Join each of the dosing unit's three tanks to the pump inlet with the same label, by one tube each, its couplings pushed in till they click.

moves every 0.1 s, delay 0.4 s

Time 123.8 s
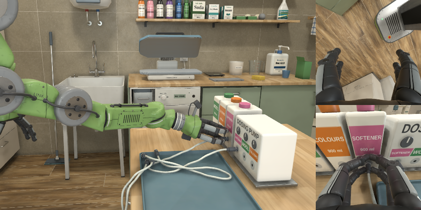C515 R557587473595530507507500400000t518497646i518507646m482511645r482488646e444546418 L377594466500600500452500413126t518574647i518426647m482426647r482574647e333559409

Rt500483501i500513501m500508501r500493501
Rt500484501i500515501m500510501r500491500
Rm500510501r500491500
Rm500505500r500495500
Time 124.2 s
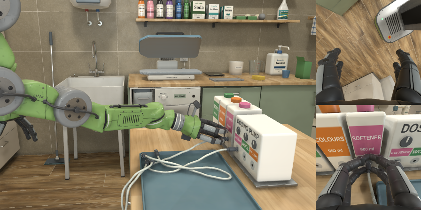C515 R557587473595529507507500400000t518497646i518507646m482512646r482487646e443547418 L378594467500600500451500413126t518574647i518426647m482426647r482574647e333559409

Rm500501500r500499500
R499499499t500497500i500504500m500502500r500498500
R495494498t500492500i500509500m500507500r500492500
R490489497500499499500t500489500i500512500m500511500r500489500
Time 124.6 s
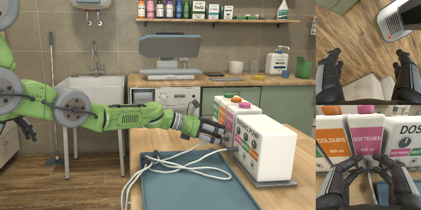C515 R556586473596529507507500400023t518480646i518519646m482521647r482480646e443547418 L377594466500600500452500413126t518574647i518426647m482426647r482574647e333559409

R483485495500496499500i500509500
R477483492500491498500m500505500
R475486488501484495500
R475492485502479492500
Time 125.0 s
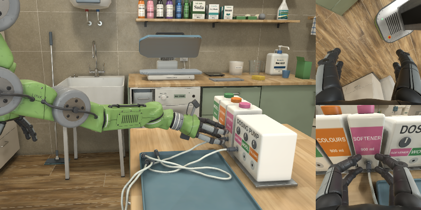C515 R556586473595529507507500400033t518475647i518524646m482525647r482475646e442547417 L377594467500600500452500413126t518574647i518426647m482426647r482574647e333559409

R473496482503475492500
R470496481502473494500
R468494481501474497500
R467492481500474500500e480473485
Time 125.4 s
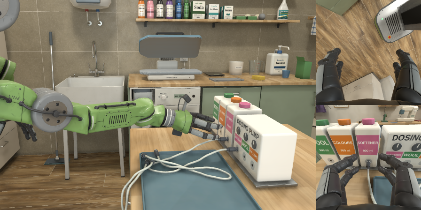C515 R547580471595526520521500402050t518467647i518533646m482533647r482467646e432547407 L377594467500600500452500413126t518574647i518426647m482426647r482574647e333559409

R465493480498473503500e480485489
R462497478495473506500e482495493
R460497475494473506500e485501498
R459497473493472505500e491505501
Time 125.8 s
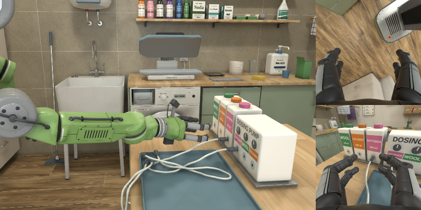C515 R535578464582518554554500416050t518467647i518533646m482533647r482467646e419542394 L377594466500600500452500413126t518574647i518426647m482426647r482574647e333559410

R458497471494473503500e497510503 Le500500500
R459497470496474502500
R465502474497477502500
R474509479498482501500
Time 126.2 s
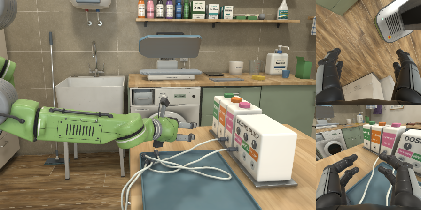C515 R518575456555526579582500443050t518467647i518533646m482533647r482467646e411538391 L377594466500600500452500413126t518574647i518426647m482426647r482574647e333559410

R484514487499489501500
R493514495500495501500
R498510498
R499504499
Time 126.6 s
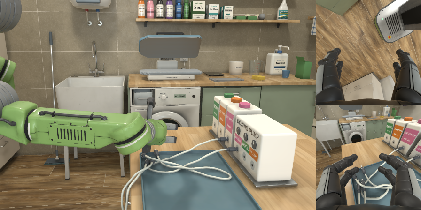C515 R501575444523533591597500476050t518467647i518533646m482533647r482467646e411539392 L377594466500600500452500413126t518574647i518426647m482426647r482574647e333559410

hold
R498500499
hold
hold
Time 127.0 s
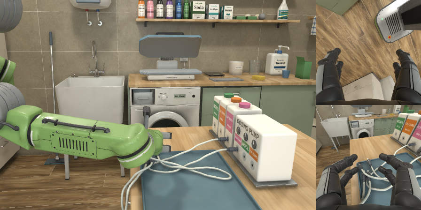C515 R497580441514534593599500485050t518467647i518533646m482533647r482467646e414541392 L377594466500600500452500413126t518574647i518426647m482426647r482574647e333559410

hold
B503503496
B511509489
B522516479
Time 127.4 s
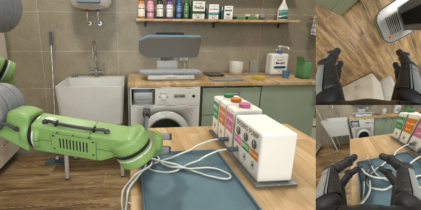C515 R497580441514534593599500485050t518467647i518533646m482533647r482467646e414541392 L377594466500600500452500413126t518574647i518426647m482426647r482574647e333559410

B532523470
B539528462
B546533456
B550536451
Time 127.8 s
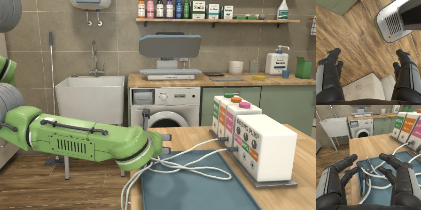C515 R496580440516534593599501483050t518467647i518533646m482533647r482467646e412541393 L377593468500600500450500414126t518574647i518426647m482426647r482574647e332559412

B553537449
B553537449
B552536450
B548533453
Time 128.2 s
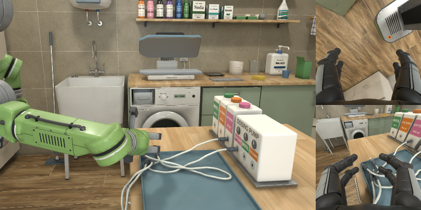C515 R490580443527534590596500472050t518467647i518533646m482533647r482467646e402541404 L375594485500600500440500420126t518574647i518426647m482426647r482574647e325559431

B542530459
B534525466
B526519474
B517512483
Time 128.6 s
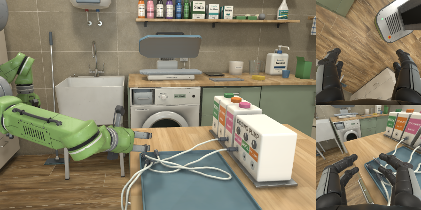C515 R484580446540534585590500457050t518467647i518533646m482533647r482467646e391541420 L377594505500600500428500430126t518574647i518426647m482426647r482574647e319559459

hold
hold
hold
hold
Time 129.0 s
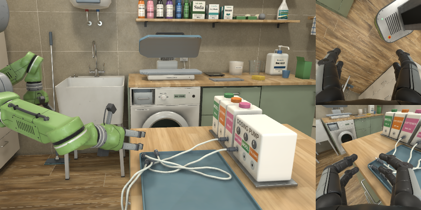C515 R480580448548534581586500449050t518467647i518533646m482533647r482467646e385541432 L379594517500600500422500437126t518574647i518426647m482426647r482574647e317559479

hold
hold
hold
hold
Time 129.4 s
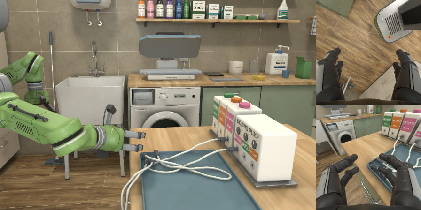C515 R481580447548534581586500448050t518467647i518533646m482533647r482467646e385541434 L380594516500600500422500438126t518574647i518426647m482426647r482574647e317559481

hold
hold
R501499497499498500500t500505500i500495500m500494500r500505500
R504499496498496500500t500511500i500489500m500489500r500511500e511504494
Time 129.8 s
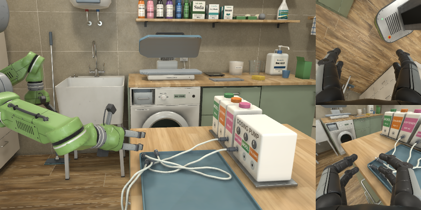C515 R480580448548534581586500449050t518467647i518533646m482533647r482467646e385541434 L380594517500600500422500438126t518574647i518426647m482426647r482574647e317559481

R510498493496492501500t500512500i500488500m500488500r500512500e521508488 Le500500500
R514499490495488502500t500511500i500488500m500489500r500512500
R518498486494486502500t500503499i500496499m500495499r500505499
R519498484493485503500t500501500i500499500m500498500r500501500
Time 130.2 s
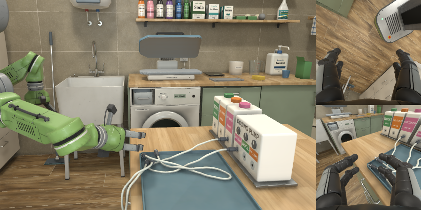C515 R481580447547535581587500450045t518470647i518531646m482530647r482469646e386541433 L380594517500600500422500438126t518574647i518426647m482426647r482574647e317559481

R520498485492484503500t500503500i500496500m500496500r500504500
R520498486491484502500t500503499i500495499m500495499r500504499
R518503486492485502500t500501500i500499500m500498500r500501500
R515510488493487502500t500501500i500499500m500499500r500501500
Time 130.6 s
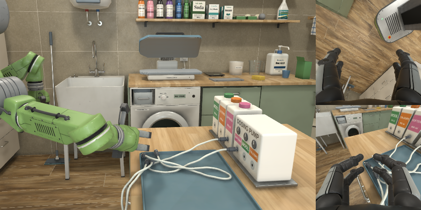C515 R487580443531542585594499467022t518481646i518519646m482519646r482481646e398543426 L380594517500600500422500438126t518574647i518426647m482426647r482574647e317559481

R509517493496492501500t500504499i500495499m500494498r500505499
R502521497t500499500i500500501m500499500r500500501
R498518500499501499500t500503500i500495499m500495499r500505499
R498511500t500499501i500501501m500503501r500499501
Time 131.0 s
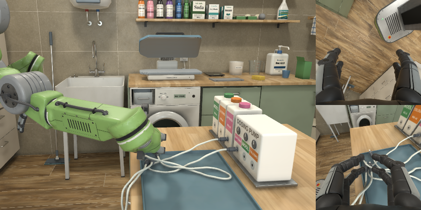C515 R495582437509552585599500490017t518483646i518516646m482516646r482483646e419538417 L380594517500600500422500438126t518574647i518426647m482426647r482574647e317559481

Rt500502500i500496499m500498499r500504499
Rt500499501i500502501m500503501r500498501
R499500499m500503501
Rt500502500i500499501m500500501r500501501
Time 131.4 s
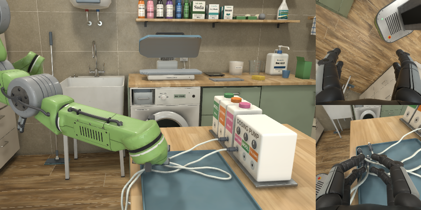C515 R497591436505554584600500494012t518486646i518513646m482512645r482487646e426539415 L380594517500600500422500438126t518574647i518426647m482426647r482574647e317559481

Rt500505500i500496500m500496500r500504500
Rt500505500i500495500r500505500
Rt500505500i500495500m500495500r500505500
Rt500505500i500495500m500496500r500505500
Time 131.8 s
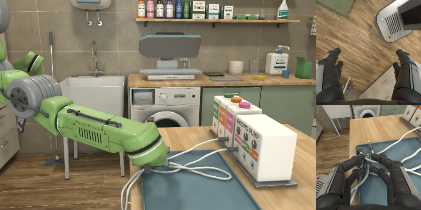C515 R497591436505554584600500494013t518485647i518514647m482515646r482486646e425540415 L380594517500600500422500438126t518574647i518426647m482426647r482574647e317559481

Rt500505500i500495500m500495500r500506500
Rt500505500i500494500m500494500r500507499
Rt500506500i500494500m500493500r500508499
R499499500t500506499i500493499m500492499r500504498
